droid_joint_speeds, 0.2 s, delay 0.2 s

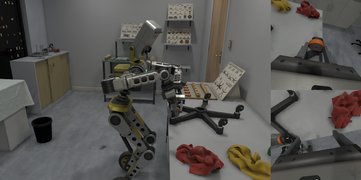R joints 81 111 -65 121 -83 81 11, 317 -470 183, 38 0 -93, 0 -100 0, 110. L joints 84 1 -103 95 -107 18 12, 335 -255 84, -2 -87 -50, -100 3 0, 49. Torso joints 313. Base. Camera 238 -1546 634, -13 94 -31, 99 14 0

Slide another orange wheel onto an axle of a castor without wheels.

[0.00, 0.00, 0.00, 0.00, 0.00, 0.00, 0.00, 0.00, 0.01, 0.04, 0.01, 0.05, -0.01, 0.01, 0.01, 0.42, 0.000, 0.000, 0.000, 0.00]
